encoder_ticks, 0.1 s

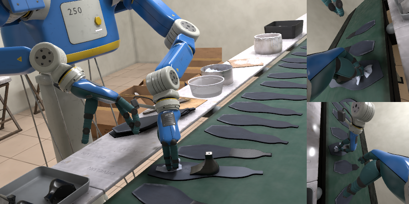R joints 16 72 -31 121 50 -45 -6, 524 -274 151, 31 -21 -93, 64 77 4, 96, tips 15 -12 123, 21 105 124, 4 106 125. L joints 52 12 -68 71 33 -49 33, 567 -132 15, 0 0 -100, -76 65 0, 0, tips 15 -38 125, 22 -50 125, 6 -48 125. Torso joints 703. Base. Camera 1179 -757 479, -68 66 -31, 72 68 -13
2232,2871,1698,3430,2614,1531,1983,96,15,-12,123,21,105,124,4,106,125,2638,2186,1275,2859,2422,1489,2426,0,15,-38,125,22,-50,125,6,-48,125,703,0,0,2048

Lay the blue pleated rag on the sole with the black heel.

2233,2871,1697,3429,2615,1531,1983,96,15,-13,123,21,106,124,4,107,125,2636,2184,1275,2854,2421,1493,2425,0,16,-35,123,22,-61,125,4,-64,125,703,0,0,2048
